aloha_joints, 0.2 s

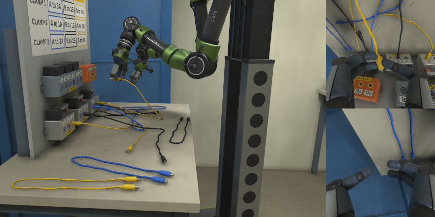R joints 30 -19 122 -39 -80 -87, 351 -452 132, 35 -17 -92, 43 90 0, 26, tips 0 -22 129, 12 21 130, -12 21 130. L joints -42 9 110 -37 -109 -85, 465 -51 211, 19 -26 -95, 47 87 -15, 6, tips 0 10 128, 12 -13 131, -12 -13 131. Torso joints 770. Base. Camera 513 1214 405, -19 -95 -25, -98 20 1
[-0.726, 0.159, 1.928, -0.640, -1.901, -1.483, 0.05, 0.000, 0.010, 0.128, 0.012, -0.013, 0.131, -0.012, -0.013, 0.131, 0.527, -0.327, 2.137, -0.675, -1.399, -1.526, 0.21, 0.000, -0.022, 0.129, 0.012, 0.021, 0.130, -0.012, 0.021, 0.130, 0.770, 0.000, 0.000, 0.000]

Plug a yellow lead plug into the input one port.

[-0.751, 0.345, 1.721, -0.616, -1.961, -1.335, 0.00, 0.000, 0.002, 0.123, 0.012, -0.005, 0.127, -0.012, -0.005, 0.127, 0.529, -0.328, 2.138, -0.674, -1.398, -1.527, 0.21, 0.000, -0.022, 0.129, 0.012, 0.021, 0.130, -0.012, 0.021, 0.130, 0.770, 0.000, 0.000, 0.000]
